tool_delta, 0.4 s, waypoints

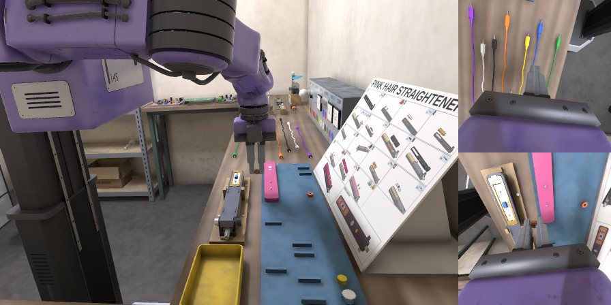R 50 266 667, 1 100 0, 99 -1 -11, 13. L 75 226 1073, -4 94 -34, -99 0 11, 0. Base. Camera 348, -2 32 95, 100 7 0

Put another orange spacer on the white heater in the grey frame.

R516444517501500500487 L501500500501500500501 B500500500
